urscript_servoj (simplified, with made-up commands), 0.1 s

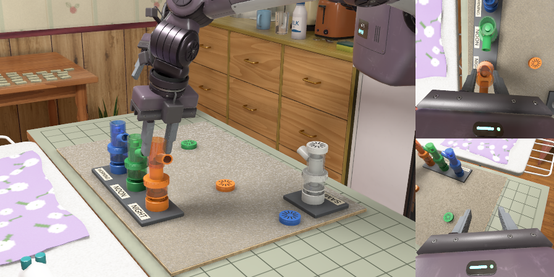R joints 96 59 -102 86 -40 19 -105, 649 -230 1024, 44 55 -71, 78 -63 0, 58. L joints 111 33 -124 68 -60 27 -121, 647 240 1002, 16 -19 -97, -93 -35 -9, 33. Torso joints 746. Base. Camera 689 1191 1371, -14 -93 -35, -99 14 1
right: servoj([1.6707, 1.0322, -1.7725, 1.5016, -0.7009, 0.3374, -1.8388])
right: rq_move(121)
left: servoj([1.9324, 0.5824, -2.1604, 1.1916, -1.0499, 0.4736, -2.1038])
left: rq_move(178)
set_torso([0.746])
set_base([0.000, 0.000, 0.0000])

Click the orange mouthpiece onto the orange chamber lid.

right: servoj([1.6701, 1.0313, -1.7728, 1.4990, -0.7004, 0.3388, -1.8395])
left: servoj([1.9044, 0.4506, -2.2179, 1.0100, -1.1265, 0.6128, -2.1617])
left: rq_move(201)
set_base([0.000, 0.000, -0.0002])
